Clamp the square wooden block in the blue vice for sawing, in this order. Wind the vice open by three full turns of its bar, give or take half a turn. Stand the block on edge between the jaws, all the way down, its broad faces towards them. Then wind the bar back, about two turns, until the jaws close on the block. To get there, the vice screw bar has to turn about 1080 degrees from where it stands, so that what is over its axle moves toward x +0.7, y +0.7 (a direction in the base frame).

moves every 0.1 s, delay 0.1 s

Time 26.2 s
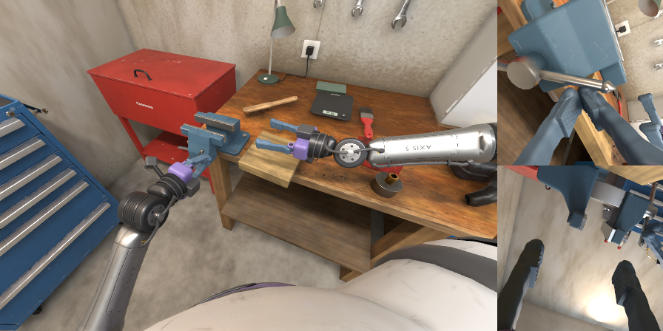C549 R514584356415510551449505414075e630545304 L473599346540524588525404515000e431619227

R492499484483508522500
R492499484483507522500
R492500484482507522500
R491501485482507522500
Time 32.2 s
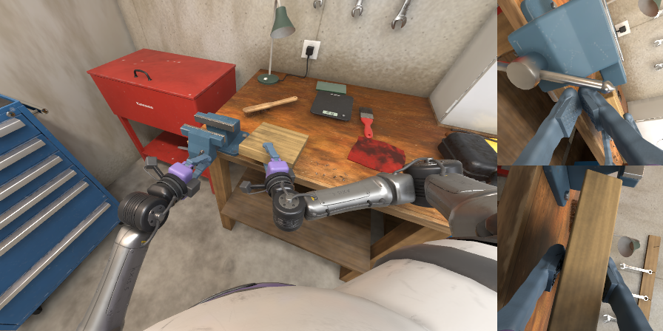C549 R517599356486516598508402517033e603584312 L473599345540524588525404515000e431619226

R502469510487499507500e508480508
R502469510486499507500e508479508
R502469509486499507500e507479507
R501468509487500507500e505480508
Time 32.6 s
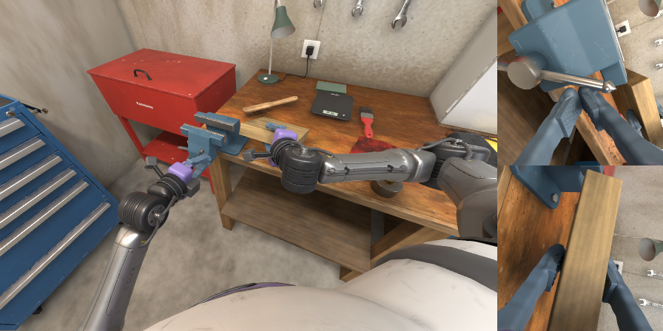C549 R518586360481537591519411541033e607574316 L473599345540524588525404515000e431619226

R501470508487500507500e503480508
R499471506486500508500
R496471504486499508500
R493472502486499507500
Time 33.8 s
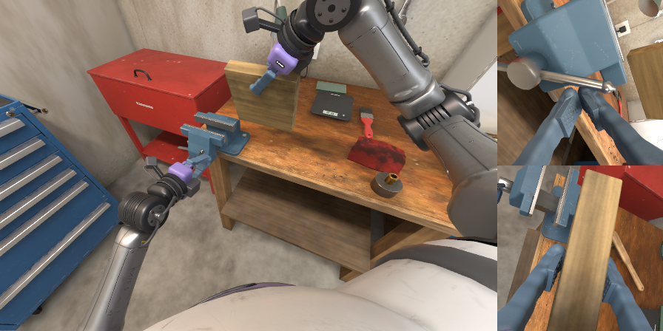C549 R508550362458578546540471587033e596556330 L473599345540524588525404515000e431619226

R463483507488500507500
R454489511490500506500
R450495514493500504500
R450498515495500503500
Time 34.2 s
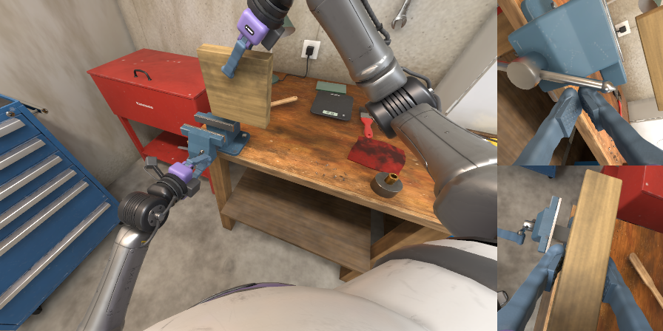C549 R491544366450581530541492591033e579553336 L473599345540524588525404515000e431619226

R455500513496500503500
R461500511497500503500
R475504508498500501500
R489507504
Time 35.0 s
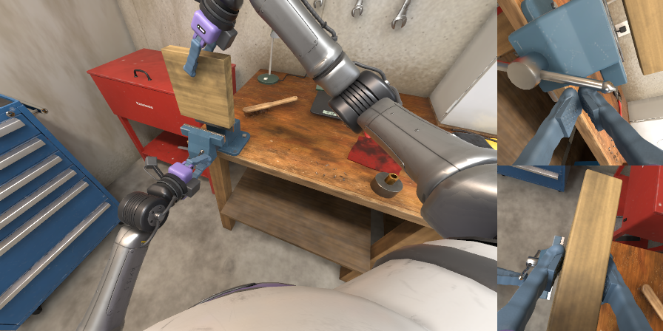C549 R470547372447581524541500591033e560551338 L473599345540524588525404515000e431619226

R500498499
hold
hold
R500498499
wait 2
R501498499
hold
R501501499
R500506499
R500511500
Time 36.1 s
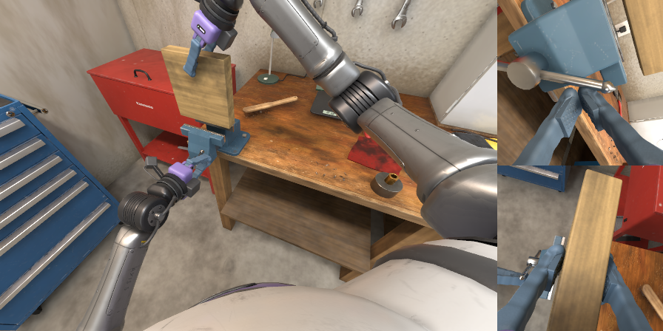C549 R470547372446581524541500591033e560551338 L473599345540524588525404515000e431619226

R500514500
R501515499
R501516499e507509498
R501518500e507508498
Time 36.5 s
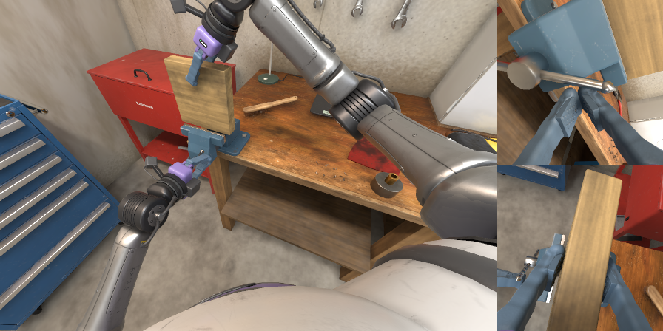C549 R470554372446581524541500591033e562556337 L473599345540524588525404515000e431619226

R500520500
R500519499
R500516499
R501512499
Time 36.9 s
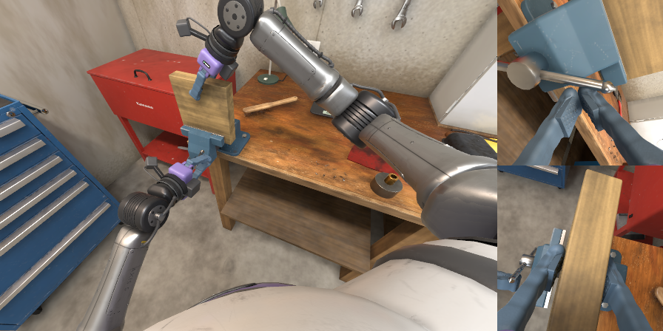C549 R470563372446581524541500591033e564561336 L473600345540524588525404515000e431619226

R501509499
R501506500
R500506500
R500504499
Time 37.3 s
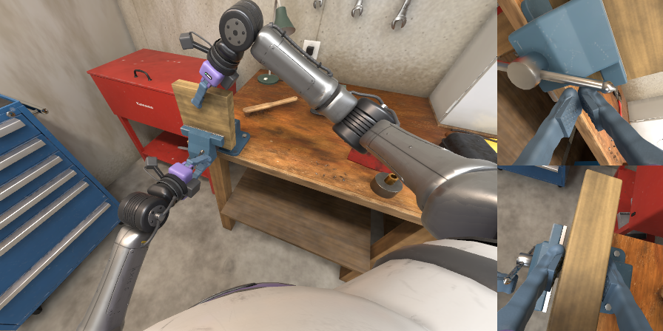C549 R470568372446581524541500591033e565563335 L473600345540524588525404515000e431619226

hold
R501504500
hold
hold
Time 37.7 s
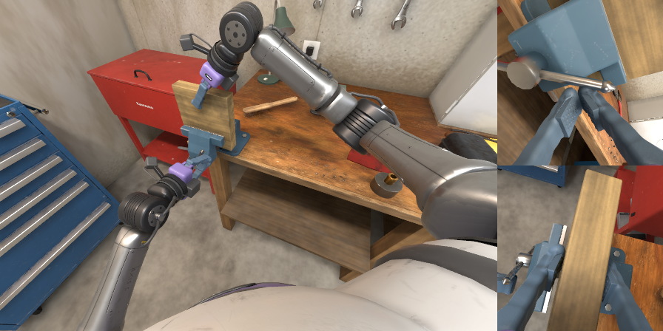C549 R470568372446581525541500591033e566564335 L473600346540524588525404515000e431619226

R500499500500500500500
hold
hold
hold
hold
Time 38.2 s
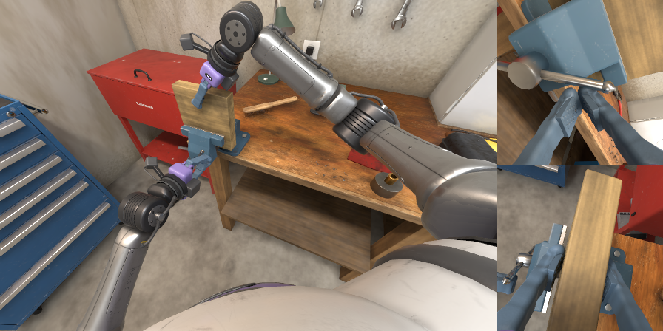C549 R470568372446581524541500591033e565564335 L473600345540524588525404515000e431619226

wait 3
R500500500500500500540 L504507498
R500500500500500500540 L507517496e498501492
R500500500500500500540 L505529497
R501500499500500500540 L500537500
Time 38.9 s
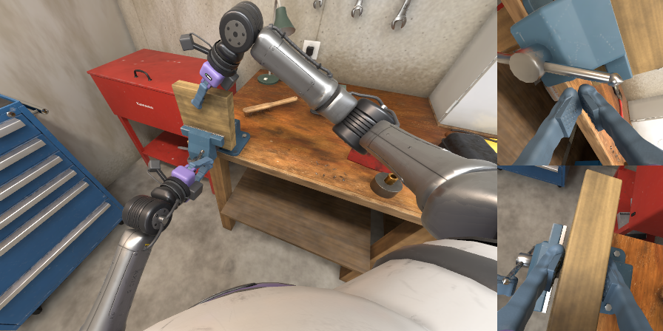C549 R470568372446581524541500591034e565563335 L474602345540524588525404515000e431619225

R505499498500500500535 L490537505
R510496496 L480533509
R517486492 L471523513
R524477489 L466512515
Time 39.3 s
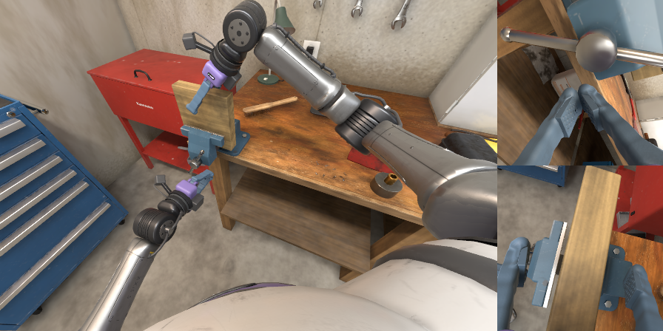C549 R472568371446581525541500591100e567564335 L472617346540524589525404515000e425619223

R531475486499501499500 L465498516
R535479484498502499500 L466486515
R541487482498505499500 L469473515
R546495480497507498500 L474463513
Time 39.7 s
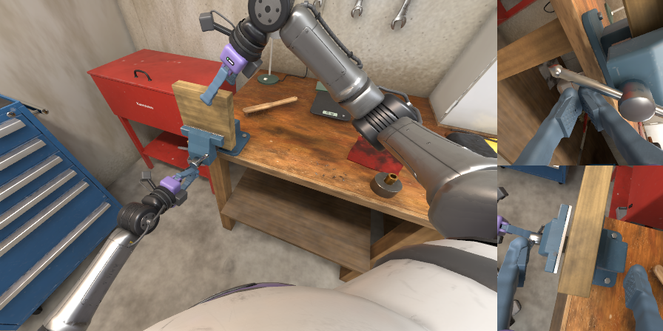C549 R485557365447581525543500590100e576561335 L457620353541525588525404515000e410613228

R550501479496509498500 L490458507
R552503480496510497500 L504457501
R552507481496511497500 L517457496
R552510483495512497500 L527462491
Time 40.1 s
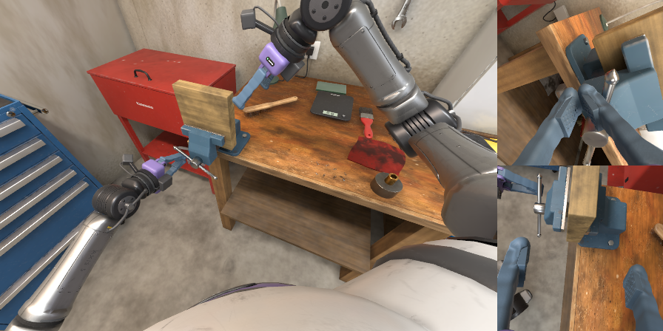C549 R507556356453583528554503584100e594561329 L452605355540526588526405516000e406610232

R552514485495513497500 L536478487
R552516487495514496500 L540488484
R552517487494515496500 L540503483
R552517488494515496500 L538516484
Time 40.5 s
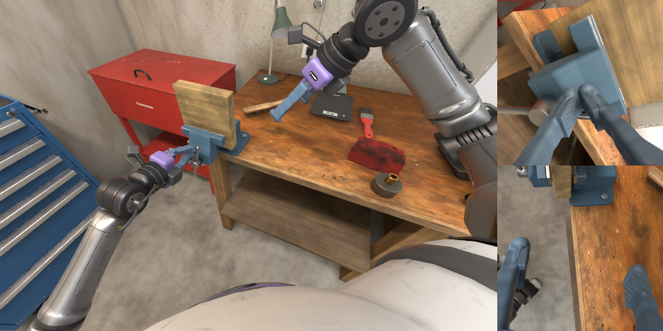C549 R530562349462587531570505571100e614560317 L464596350539525589526405516000e416614233

R549517489495514497500 L530526488
R545516490495513497500 L521532493e520509483
R542514491495512497500 L510535498e518507485
R541513492496512497500e524424444 L501535503e512504489
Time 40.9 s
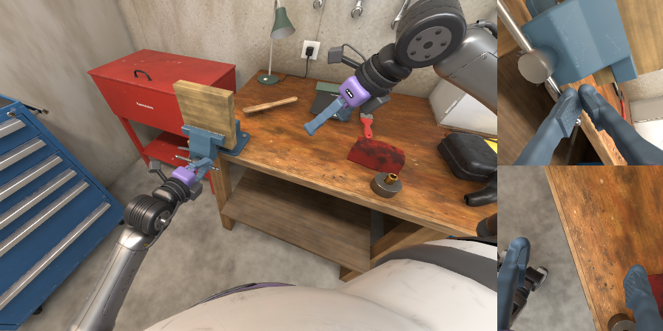C549 R551569345473591531584506554100e634547297 L474605346539524589526404514000e426618226

R541513491496512497500 L494536506e500501495
R546515491495513497500 L484533511e484497503
R550517490495514496500 L474529515e472493509
R551516489495515496500 L465517519
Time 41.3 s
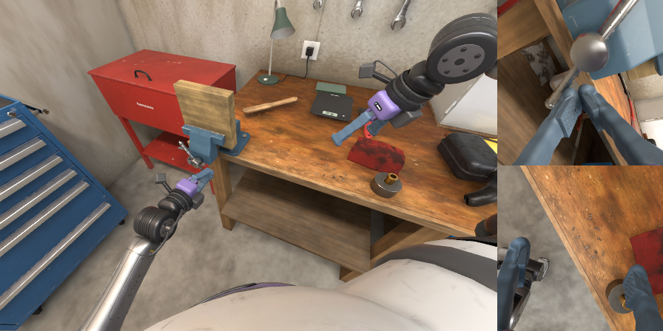C549 R569575340483594529593506537100e641518274 L471617348540523589525404513000e425619224

R551517489495515497500 L462505520
R551518489495515497500 L463489519
R548519489495514496500 L468475516
R538525491496511496500 L478463511
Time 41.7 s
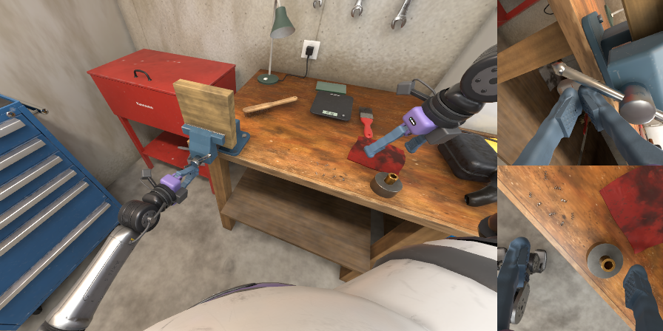C549 R592583335493597525599504515100e638506257 L457619354540524588525404515000e411613229

R527531493497508497500 L490458507
R515527496498505499500 L499464503
R505518499 L504470501
R501509500 L505484500
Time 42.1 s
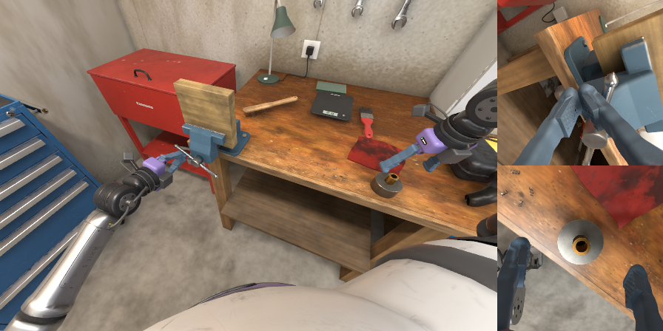C549 R605594332499598521600501502100e638504256 L451605357540525588526405516000e406610233

L503495500
hold
hold
hold
hold
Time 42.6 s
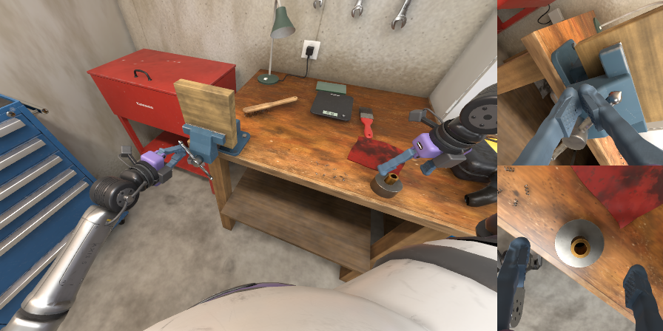C549 R605597332499598521600500501100e638504258 L453601357540524589525404515000e407610235

R500501501 L502500500
hold
L502500500
hold
hold
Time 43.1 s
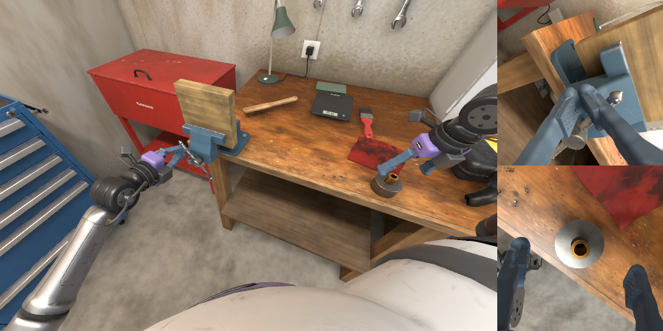C549 R605597332499598521600500501100e638504258 L453601357540524589525404515000e407610235

R500504500
R500510500
R500519500
R501526501
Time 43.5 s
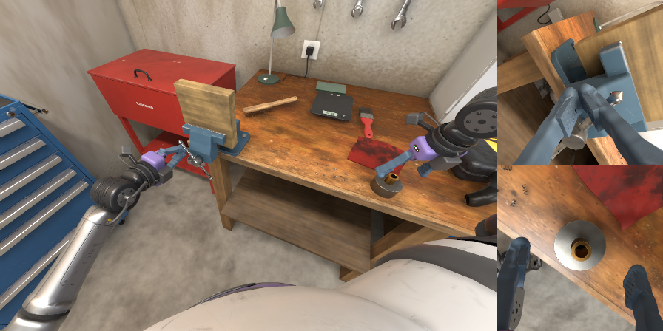C549 R605600332499598521600500501100e638505259 L453601357540524589525404515000e408610235

R500526502
R500522502
R500519502
R500518503
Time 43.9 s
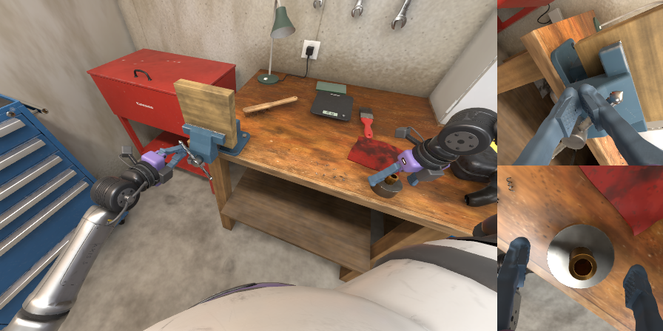C549 R605611333499598521600501501100e640509266 L453601357540524588525404515000e407610235

R500515503
R500511502
R500505501
hold
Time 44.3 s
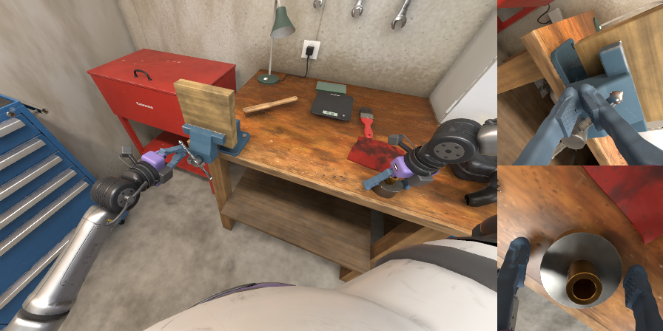C549 R605617334499598521600501501100e640513270 L453601357540524588525404515000e407610235

hold
R500500500500500500460 L505494498
R500500500500500500460 L512487495
R500500500500500500460 L523482491
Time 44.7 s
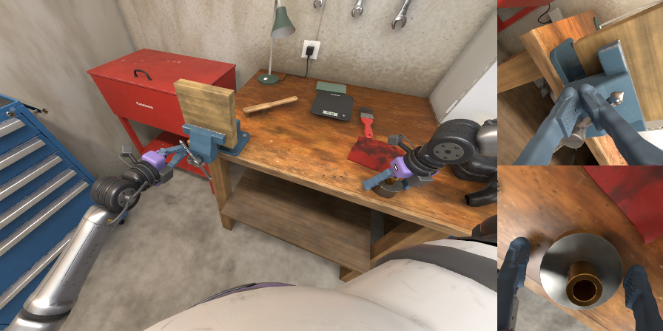C549 R605617334499598521600500501100e640513270 L454601357540525588525404515000e408610235

R501500500500500500460 L530481487
R500500499500500500460 L536488484
R500499500500500500490 L537501484
R498494501500500500490 L536513485
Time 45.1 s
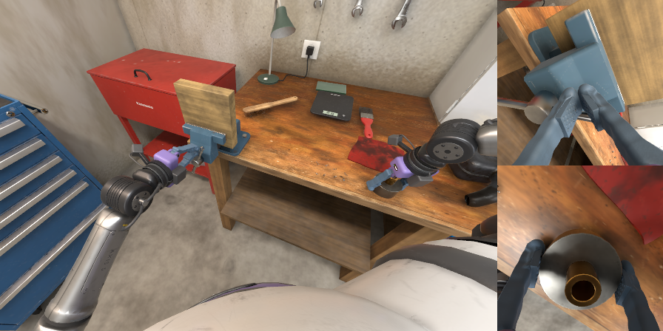C549 R605617334500598521600500501074e640513270 L464595352539525589526405515000e417614234

R496486502500500500490 L531524487
R492476505 L521533492
R486468508 L510539496e515506483
R476472514 L497540502e512505486
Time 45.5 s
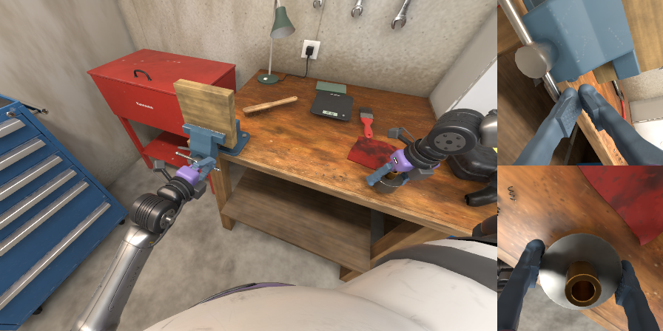C549 R602611335500598520600500501074e640513269 L476606347540524589525404514000e425618228

R467481520 L487541506e503502492
R459491525 L477536511e486498501
R455495528 L469526515e472493509
R452497528 L464514517e467489513
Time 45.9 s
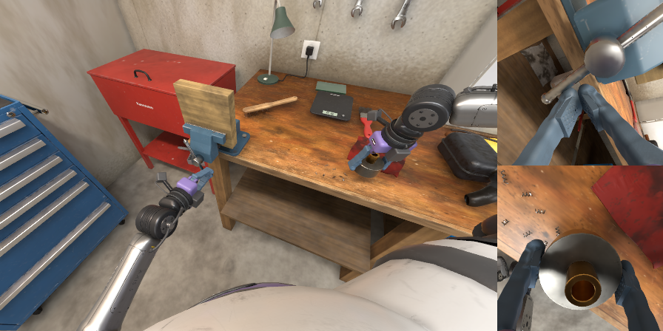C549 R587604345500598520600500501074e641522278 L470619350540523589525404513000e426618225

R452497528 L462501517
R452497528 L464488516
R452496528e466552544 L466477515
R452496527501499500500e462539541 L474465512
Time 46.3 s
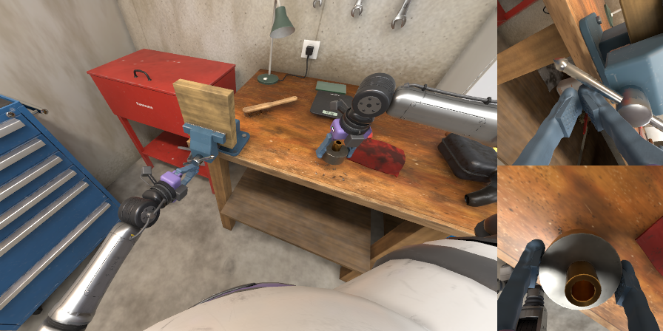C549 R568604355500598520600500501074e633549297 L459619355541525588526404515000e413614230

R452496527e458530539 L486459508
R453497526 L498462503
R453497526 L505464500
R455498525 L510471497
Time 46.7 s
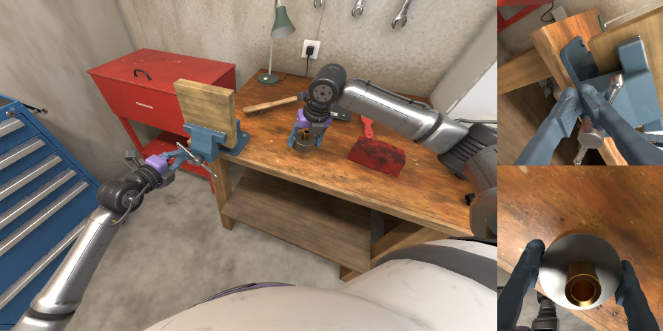C549 R548604368500598520600500502074e615564315 L453606358540525588526405516000e409611234

R460502523 L512479495
R471511517 L513486495
R481519510 L513489494
R491519504 L512491494
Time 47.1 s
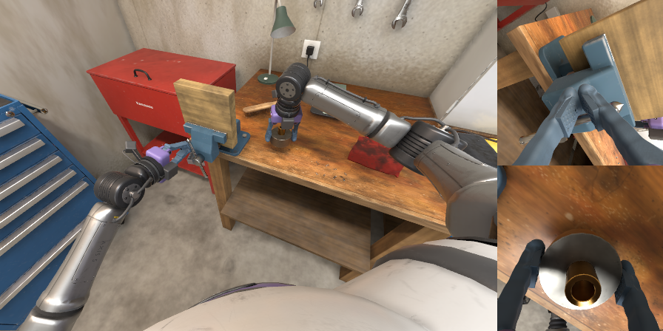C549 R530609378500598520600500501074e597570324 L458597356539525588525405515000e413612236

R496514501 L512492493
R499509500 L513493493
R501506499 L513493493
R502501498 L514493492
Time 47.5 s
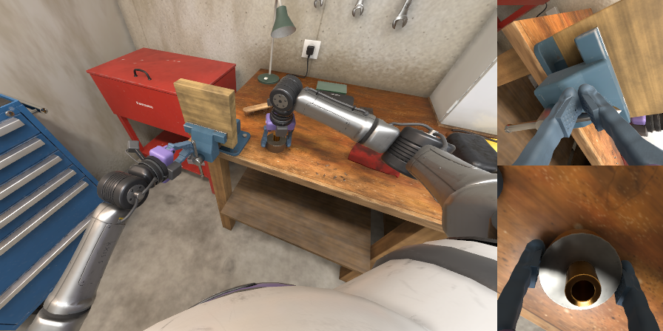C549 R528616379500598520600500502074e594573324 L460596355538525589526405516000e417613236

L515493492
L515493492
hold
hold
R502499498500500500527 L510494495
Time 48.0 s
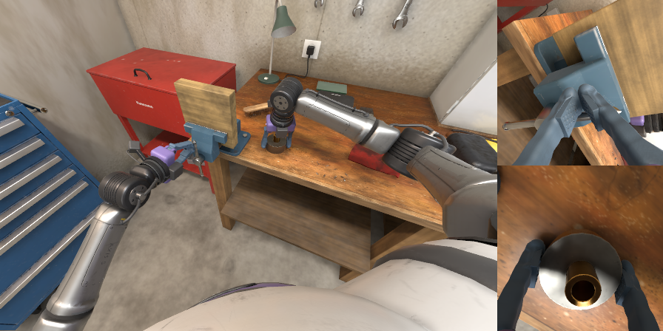C549 R528617379500598520600500502074e595574324 L461596355537526589526405516000e418613235

L504496497
L497499500
R501499498 L490503501
R500495499 L484506497
